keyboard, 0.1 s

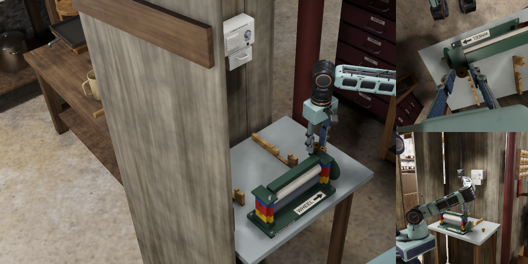R 303 1165 1248, 0 100 0, -84 0 -54, 43. Base. Camera 2114, -5 65 75, 100 8 0

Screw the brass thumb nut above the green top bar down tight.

> q11
